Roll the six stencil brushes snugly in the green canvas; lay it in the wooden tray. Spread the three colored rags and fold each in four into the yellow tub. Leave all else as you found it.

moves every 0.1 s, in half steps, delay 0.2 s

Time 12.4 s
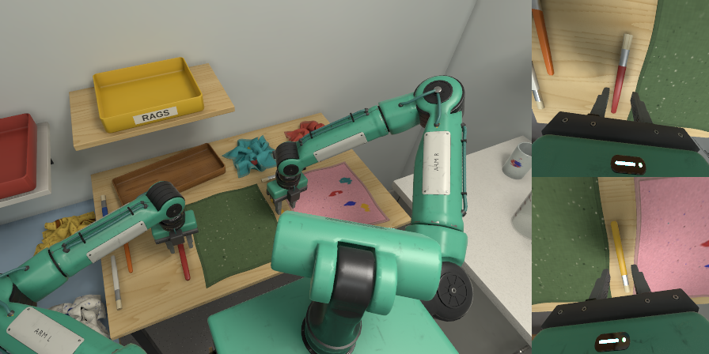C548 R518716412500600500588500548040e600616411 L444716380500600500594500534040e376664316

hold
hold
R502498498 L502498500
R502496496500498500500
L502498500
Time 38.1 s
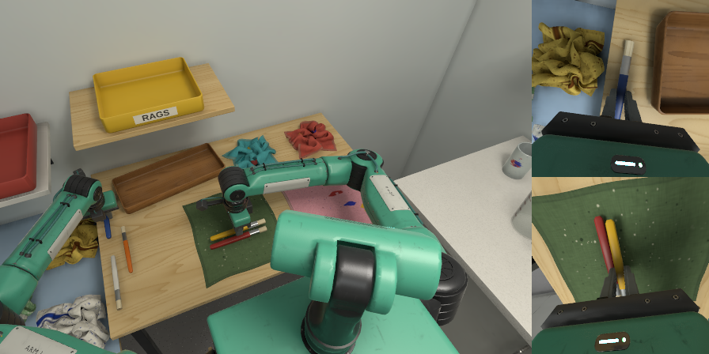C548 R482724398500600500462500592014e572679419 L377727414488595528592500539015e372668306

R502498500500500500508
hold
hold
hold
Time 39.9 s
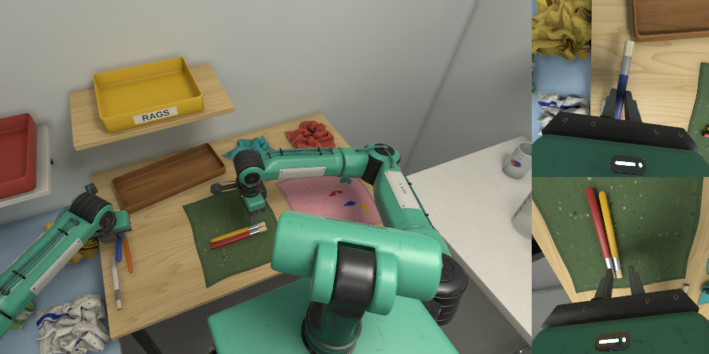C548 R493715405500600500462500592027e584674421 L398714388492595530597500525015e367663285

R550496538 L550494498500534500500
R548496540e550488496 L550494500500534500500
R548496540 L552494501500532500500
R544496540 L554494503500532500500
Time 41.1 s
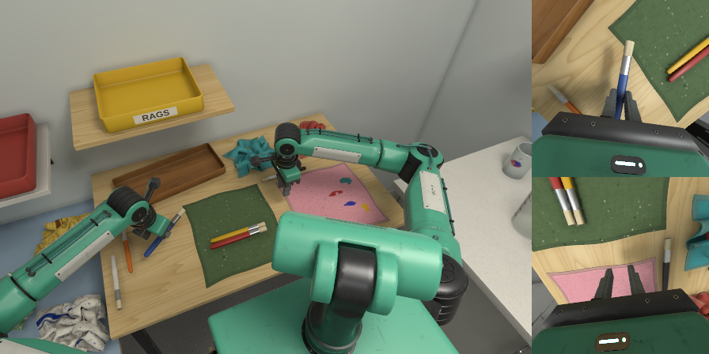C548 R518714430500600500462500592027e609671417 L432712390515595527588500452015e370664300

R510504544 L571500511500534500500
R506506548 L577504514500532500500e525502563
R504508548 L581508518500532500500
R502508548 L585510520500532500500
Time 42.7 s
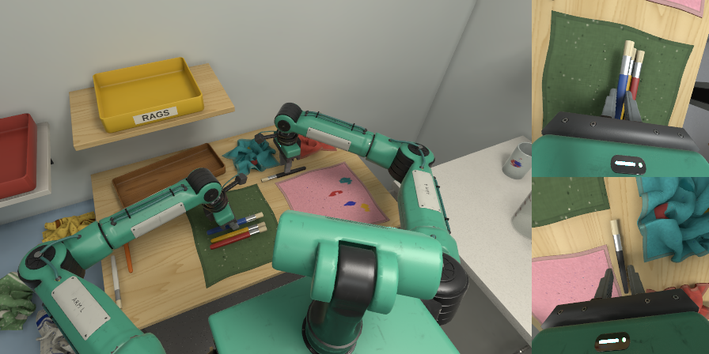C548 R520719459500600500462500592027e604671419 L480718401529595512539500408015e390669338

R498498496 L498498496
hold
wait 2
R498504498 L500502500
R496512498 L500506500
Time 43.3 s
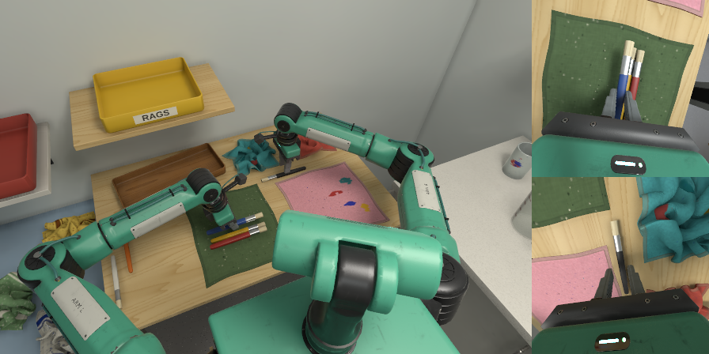C548 R520719459500600500462500592027e604672419 L479718401529595512539500408015e390669337

R494520500 L500510500
R496524500 L500512498
R498526498 L500512498
R500524498 L500512498
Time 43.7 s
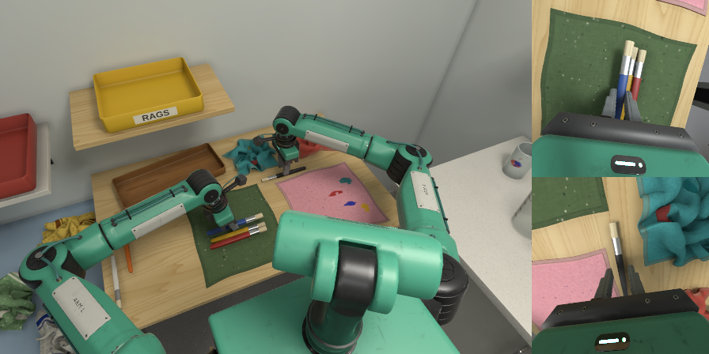C548 R519722459500600500462500592027e603673419 L479720401529595512539500408015e390670338

R500518498 L500508500502502502500
R502512498e498500500 L500504500
L500500498500500500500
R500500498
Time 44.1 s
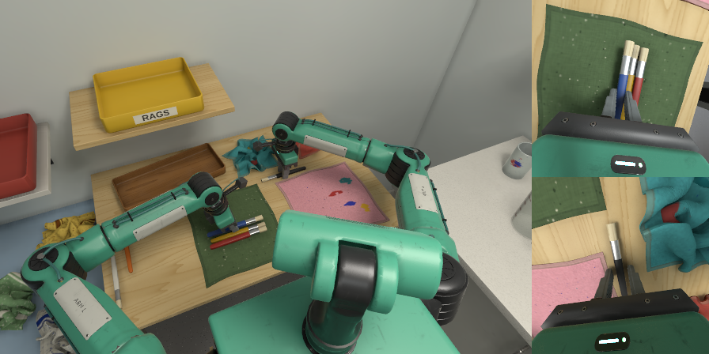C548 R518727459500600500462500592027e602675418 L479722402528595512538501407015e390671338

hold
hold
R500496498500500500473 L500500498500500500510
L500500498500500500508
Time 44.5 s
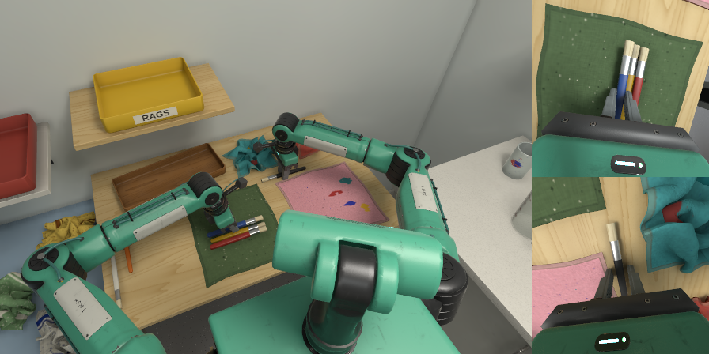C548 R518728459500600500462500592027e603675418 L479722402528595512538500408015e391672338

L500498498
hold
hold
hold
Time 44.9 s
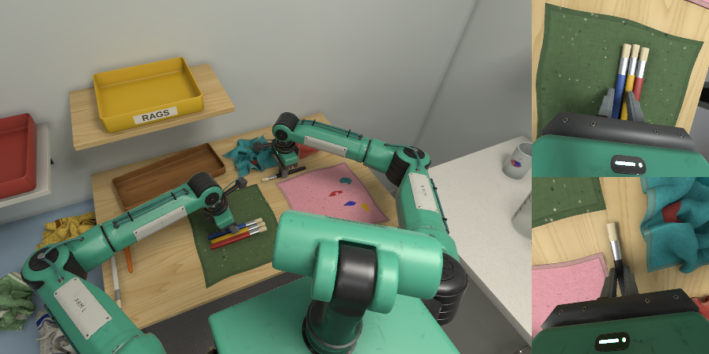C548 R518728459500600500462500592014e603675418 L479722402528595512538500408023e391672338

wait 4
R502484496 L496476496500500500507
R502468492 L490456493500498500500
R501456486 L481460489498488502500
R503458480 L477478485496478502500
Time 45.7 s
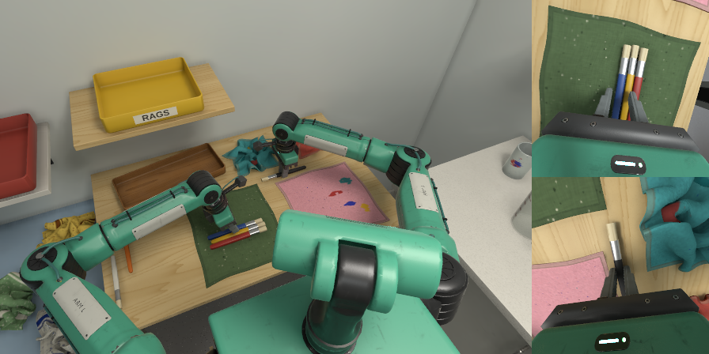C548 R519726459500600500462500592013e603674418 L479719402528595512538500408030e390671337

R505464472 L471486483496472504500
R504472460 L465490482494470504500
R503478446 L463492480494468504500
R501482438 L461494476494468506500
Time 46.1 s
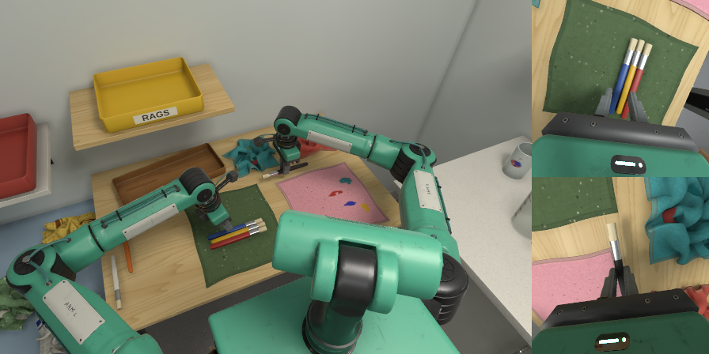C548 R519718454500600500462500592013e605671418 L473714399524596514553499415030e387667334

R501486432 L459494474492470506500e481484475
R499488432 L457494474492470504500
R493490436 L455494474494468504500
R489494440 L451496472494468506500
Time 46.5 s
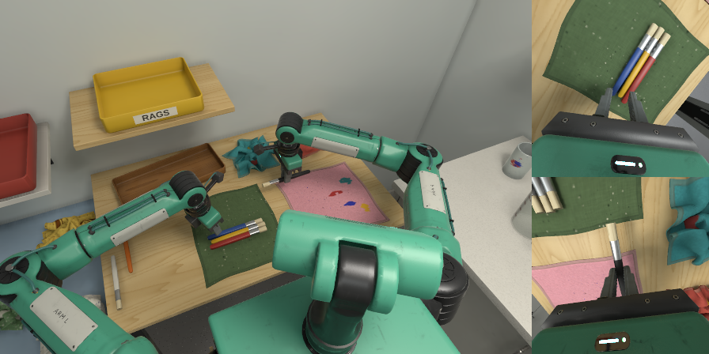C548 R520714441500600500462500592013e609671417 L464713394517598514572497430030e383664329

R485496445e490500502 L448496471494470506500
R480498451e484500505 L448496471494470504500
R474498453e474500507 L446496471494470504500
R470498451 L442496469492468506500
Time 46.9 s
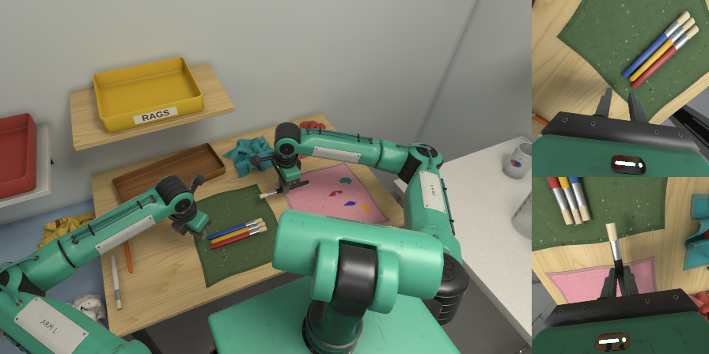C548 R517714429500600500462500592013e609671417 L453713388510599513586498449030e378662321

R466496452 L442496467492468506500
R464498452 L444498467494468504500
R460500452 L444498467494470504500e484490457
R458500454 L442498467494470506500
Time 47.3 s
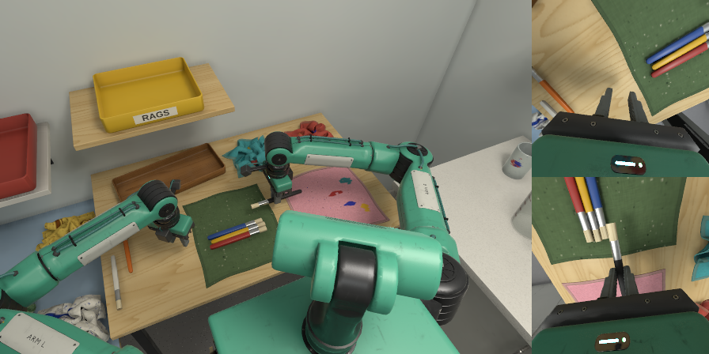C548 R510713419500600500462500592013e603672419 L441712382504599510596499472030e374661312

R456498454 L442498467494468504500
R456498456 L442500467494468502500
R456498458 L438502465494468502500
R458500462 L436506463496468500500
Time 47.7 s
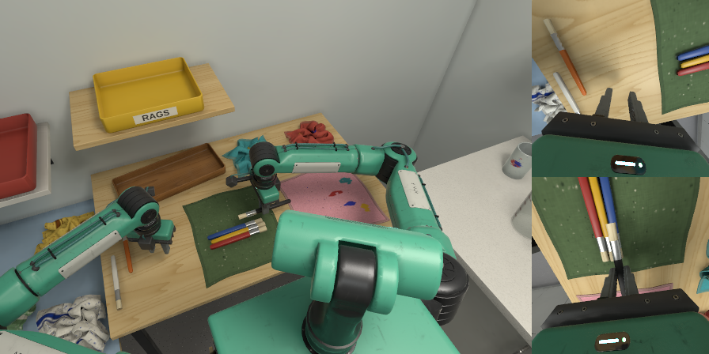C548 R501714409500600500462500592013e593673420 L428712375499600506600501495030e370660301

R458504464 L434510463498468498500
R458510464 L432512461498468498500
R462514468 L434512461496472498500
R465516474 L438512465496474498500e495494444
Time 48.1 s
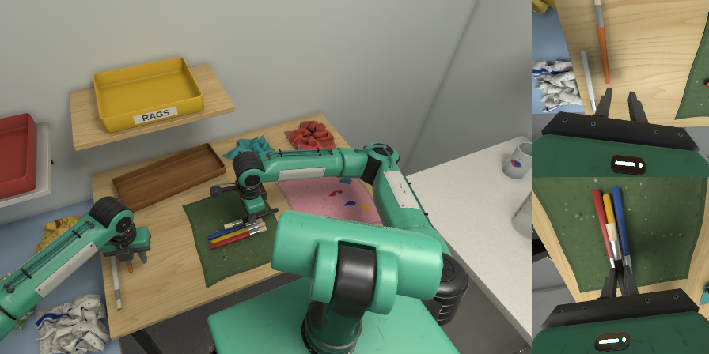C548 R491714401501600500462500592013e582674421 L414714367499600503598500519030e367660287

R473512481 L453510472498478500500
R481508485 L467504482498484500500
R492504492 L485500489
L498498496
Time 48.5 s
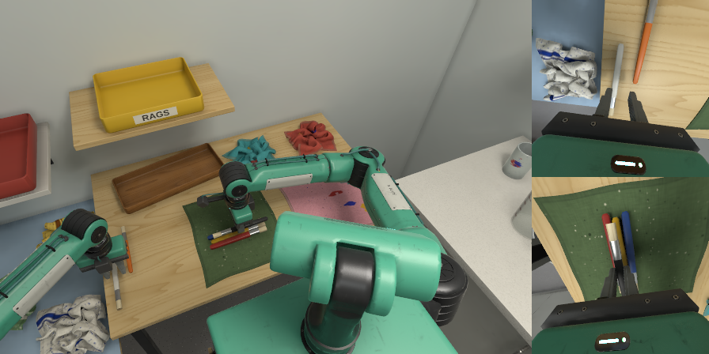C548 R483718396501600500462500592013e573676420 L401717361500600501593500537030e366660275

hold
hold
hold
hold
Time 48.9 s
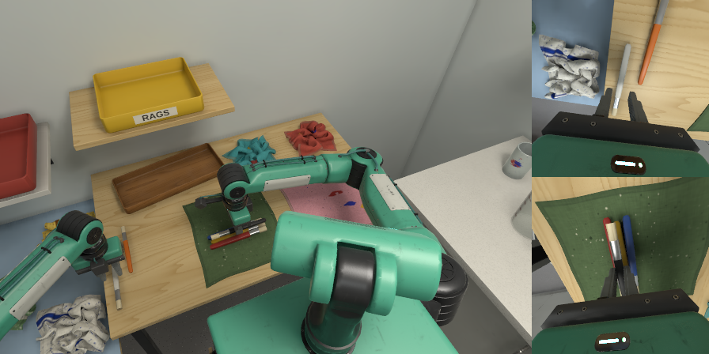C548 R483718395500600500462500592013e571677420 L400717360500600500592500538030e366660273

R504498500
R506498500 L504498500
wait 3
R502502498 L502504500
R502508500 L500514500
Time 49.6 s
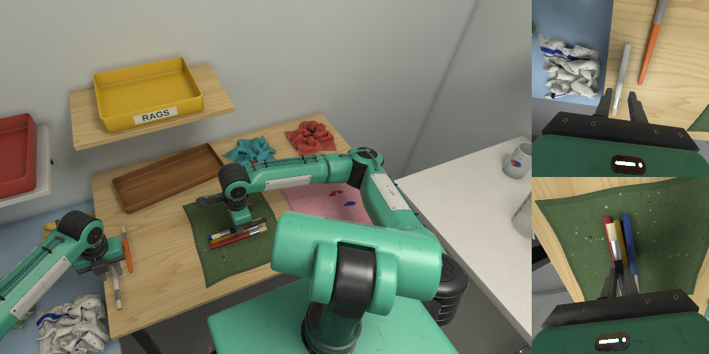C548 R483718396500600500462500592013e572677420 L400717360500600500592500538030e366660273

R500512500 L500522502
R500514500 L502528502500502502500
R502514500 L502528500
R502512500 L502524498
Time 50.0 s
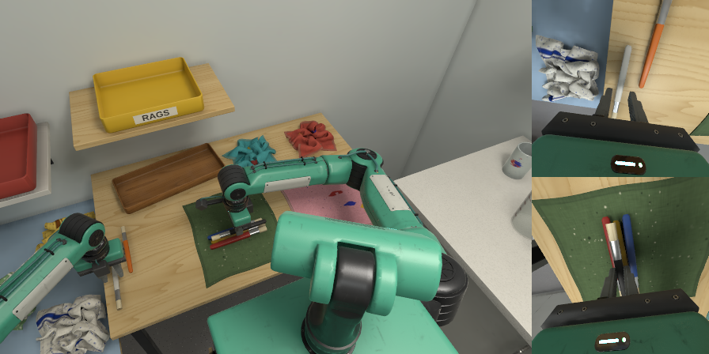C548 R483720396500600500462500592013e572678419 L400721361500600500592500538030e366661273

R502510500 L502518498
R502506500 L504514498
R502502500
hold
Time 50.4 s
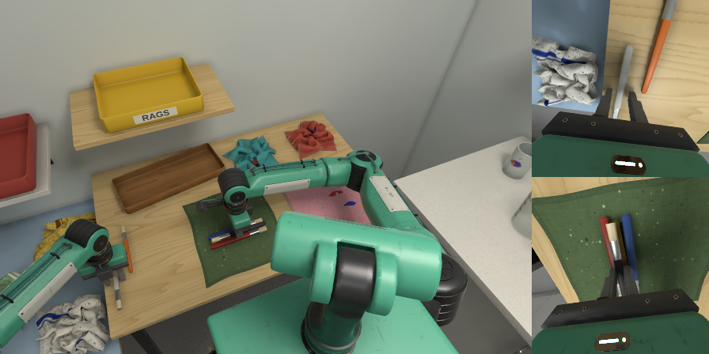C548 R483723396500600500462500592013e572679419 L399727360499600500593501537030e366663274

hold
R502498498500498500510 L502498498502500500470
R502498498500498500507
hold
hold
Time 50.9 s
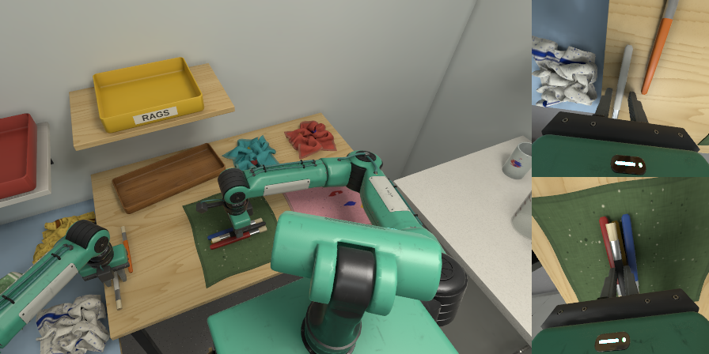C548 R482723396500600500461500592021e572680419 L400727360500600500593500537030e366663274

hold
hold
hold
hold
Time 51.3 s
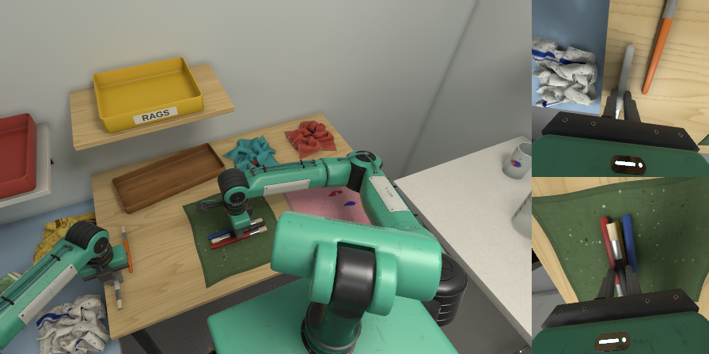C548 R482723396500600500461500592020e572680419 L400727360500600501593500537012e366663273

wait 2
R504486500e500490502 L504472502498502500500
R504474500500502502500e502482504 L508446504498508500500
R506464500 L516444507500516500500
R510462500 L524458509500524500500
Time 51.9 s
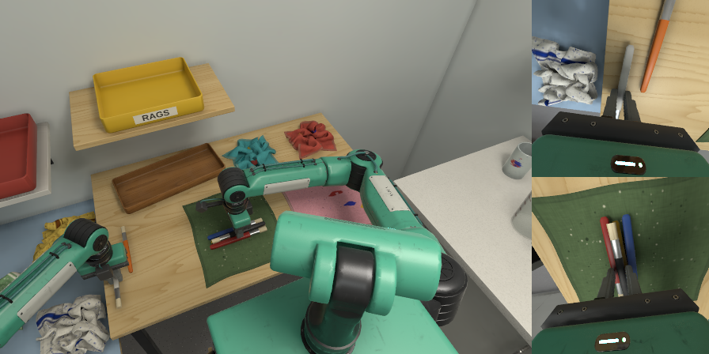C548 R483722396500600500461500592020e572679419 L400724361500600500593500536012e366662274

R514468503 L529472513498530498500
R518480505 L533480514500532498500
R524486505 L537482518500534500500
R530486505 L541484520500534500500
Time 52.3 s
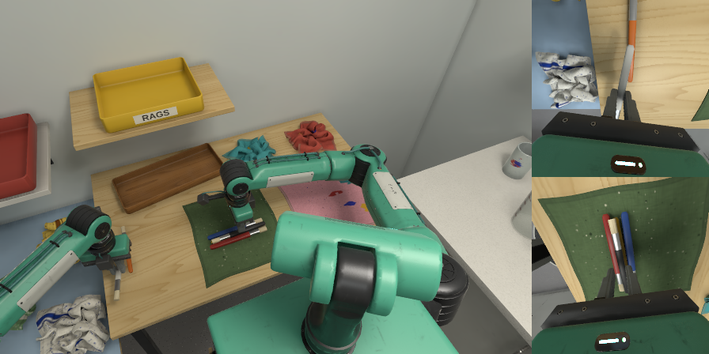C548 R485715397500600500462500592020e573675420 L405716363500600499598500518012e366660278

R538486506 L545486522500534500500
R544488506 L549488524500534500500
R548490506 L553488525500534500500e507490554
R550492508 L555490527502534500500
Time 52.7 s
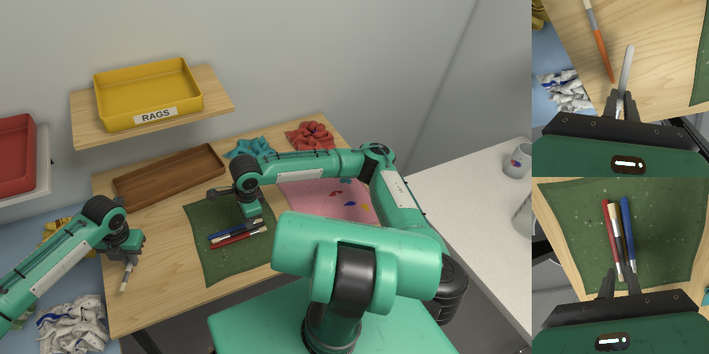C548 R491712398499600500462500592020e579674421 L413713368500600499600500492012e367660286

R553492509 L555492527502534500500
R554492507 L557494527500534500500
R556492505 L562494529500534500500
R556494505 L564494531500534500500
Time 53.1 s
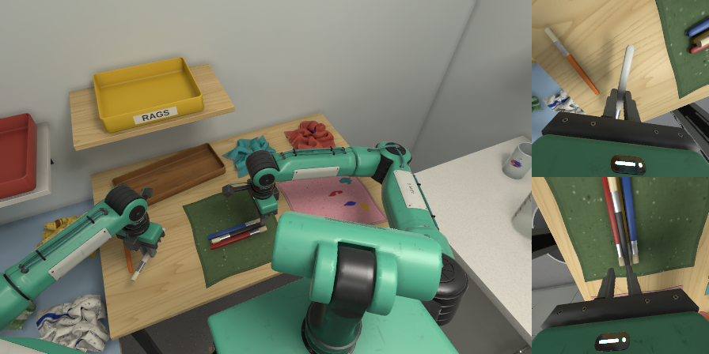C548 R502711400500600500462500592020e589673421 L425711374500600500594500467012e369659297

R556496505 L564496531500534500500
R554496505 L566498529500534500500
R550496504e554490489 L568500531502534500500e533498566
R546498502 L570502533502532500500
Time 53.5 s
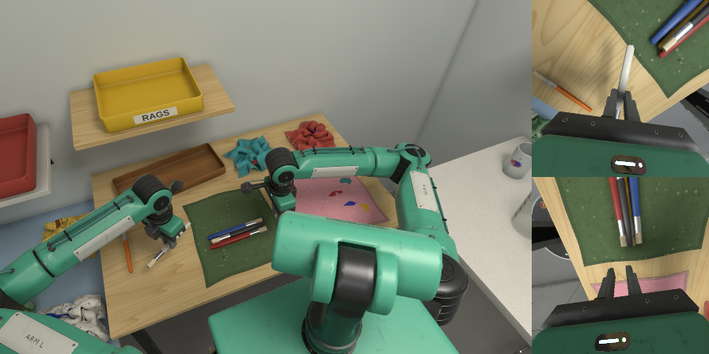C548 R514710401499600500462500592020e602673419 L438711381500600499583500444012e374659312

R544498500 L576504532500532498500
R544498498 L582506536500532498500
R546498496 L586510538500532500500
R546500496 L588512540502532500500e564504579
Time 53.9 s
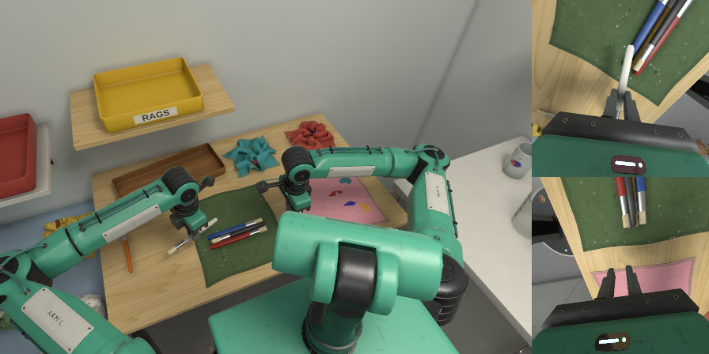C548 R524710402499600500462500592020e613671416 L454712388500600499566499425012e381659327

R544500494 L588514538502530500500
R538498494 L582512534502528500500
R528500493 L563512527500522500500
R518498495 L543506518500514498500
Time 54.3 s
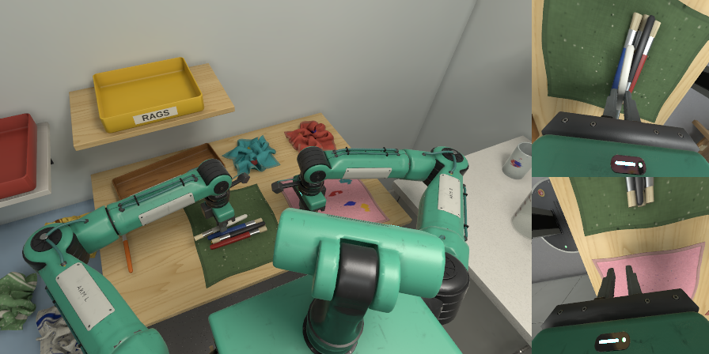C548 R533710401499600500462500592020e623670412 L473715397500600499547499412012e394661343

R508498496 L520502507502508498500
hold
hold
R500498498 L500498498
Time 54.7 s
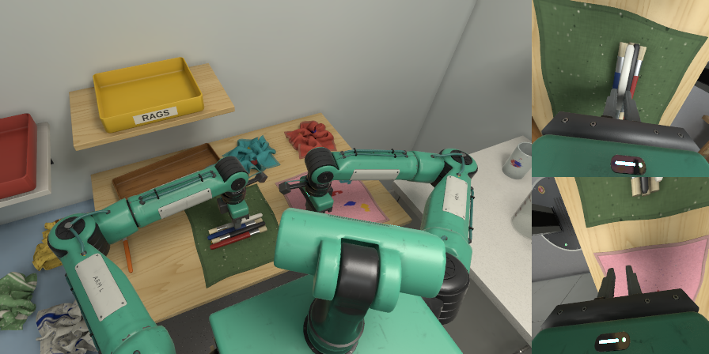C548 R537710401499600500462500592020e628670410 L481716401500600500538500408012e402662350

Re498510502
L500504498
L498508496
L496508496500500502500
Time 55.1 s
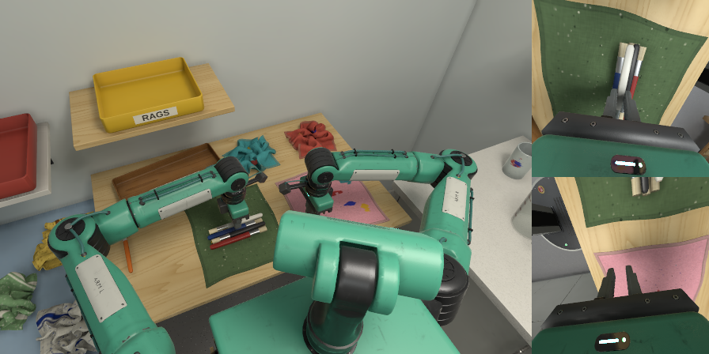C548 R537710401499600500462500592020e628670410 L481717401501600500538500408012e402663351

L498512496
L500510498
L500508498
L498504498
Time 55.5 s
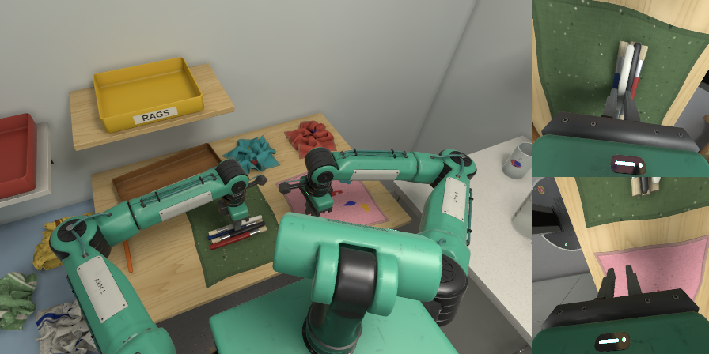C548 R537710401499600500462500592020e628671410 L481719400500600500538500408012e403664351

hold
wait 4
L498498496
hold
L498498496
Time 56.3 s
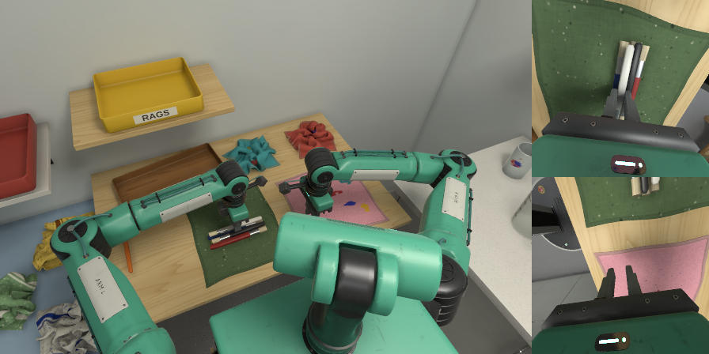C548 R537710401500600500462500592020e628671410 L481720400500600500538500408012e403665351

hold
hold
L498500498500500500510
L498500498500500500507
L500498498
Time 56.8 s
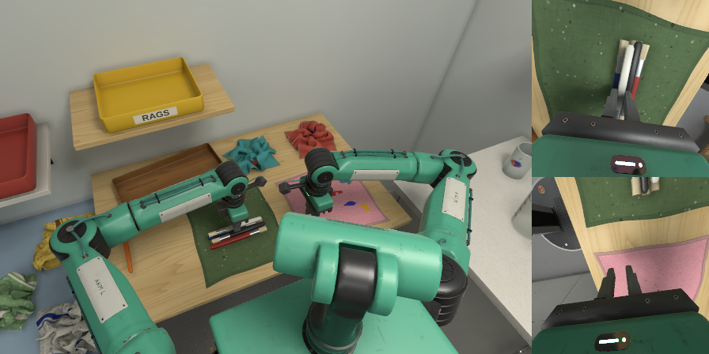C548 R537710401500600500462500592020e628671410 L481720400500600500538500408012e402665350

hold
hold
hold
hold
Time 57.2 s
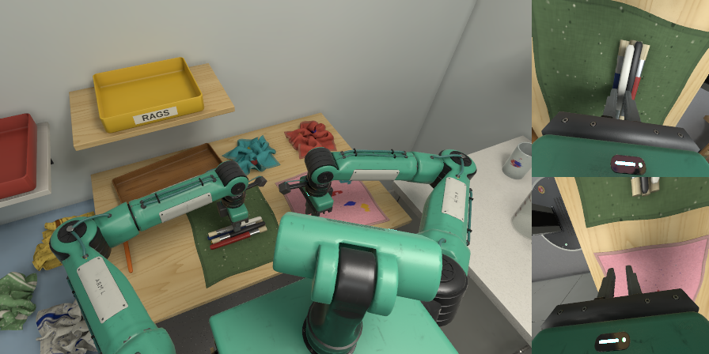C548 R537710401500600500462500592020e628671410 L481720400500600500538500408019e402665350

hold
L496476496500500500510
L492454494502498500500
L484462491502486500500
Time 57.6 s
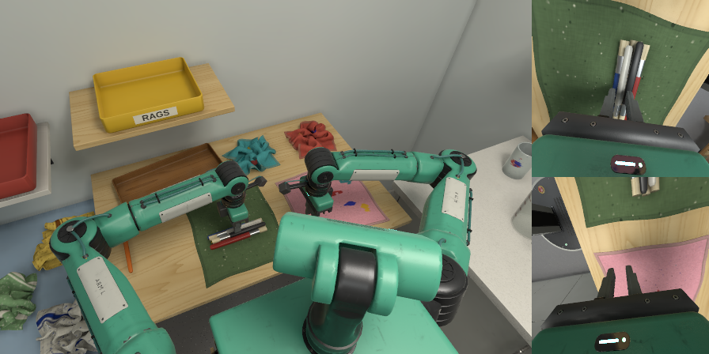C548 R537710401500600500462500592020e628671410 L481720400500600499538500408019e402665350

L475484487500474498500
L467492488500468498500
L461494486500466500500
L453496484500466500500
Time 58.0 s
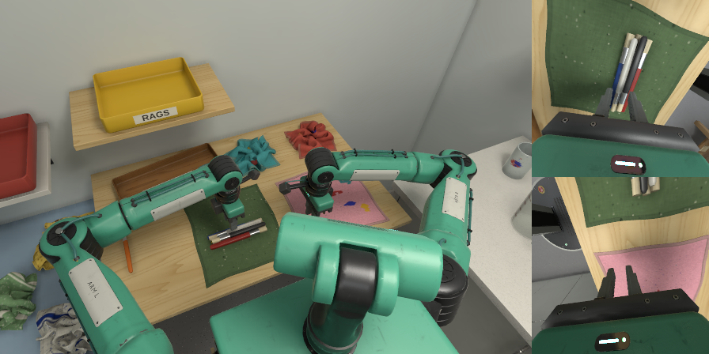C548 R537710401499600500462500592020e628671410 L477713399500600500550500413029e399662348

L449496482500466500500e464494464
L445496483500466500500
L441496483500466500500
L439496483500466500500
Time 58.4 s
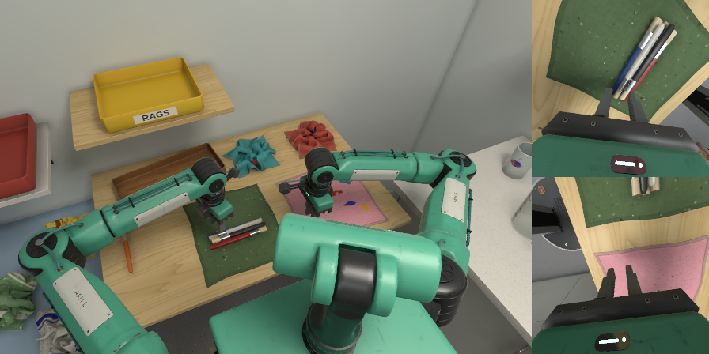C548 R537710401499600500462500592020e628671410 L466713396500600500570500429029e392662341

L435498483498466500500
L433498483498466500500
L433498481500466502500
L433498481500466502500e469496449
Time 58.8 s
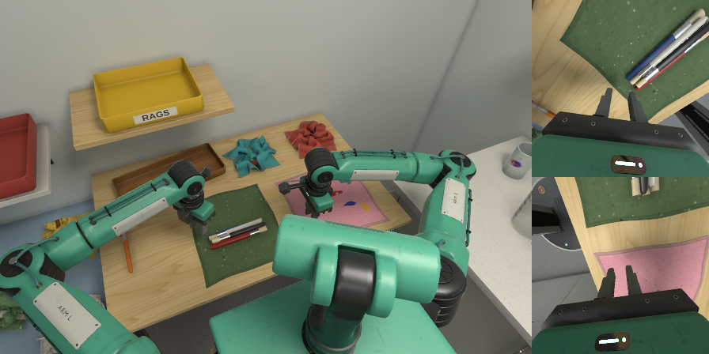C548 R537710401499600500462500592020e628671410 L453712393501600500586499449029e385662331

L433498483500466500500e471494449
L433498485500466500500
L435500483500466500500
L437498487500466500500
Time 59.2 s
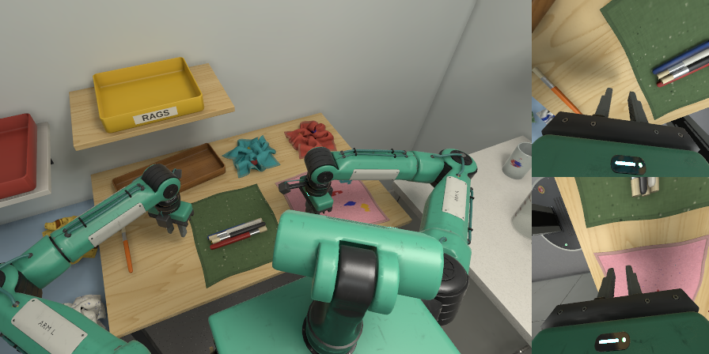C548 R537710401500600500462500592020e628670410 L438712389500600500596500473029e378661320

L437502487500466500500
L437506489500466502500
L435508489500466502500
L433512491500466500500
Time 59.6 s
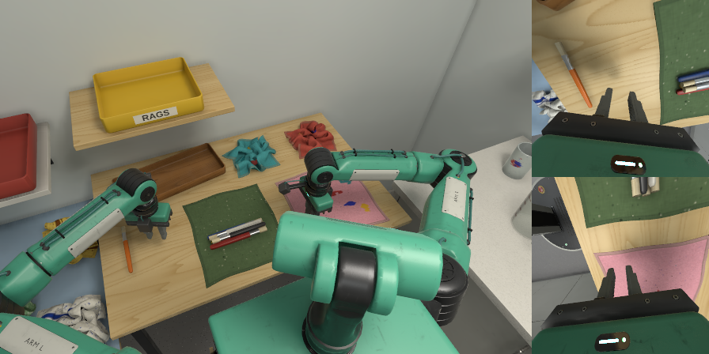C548 R537710401500600500462500592020e628670410 L424713387500600500600500499029e373662310

L434514493500468500500
L438516493500468500500e493502474
L442516493500470500500e493500474
L454510496500478502500
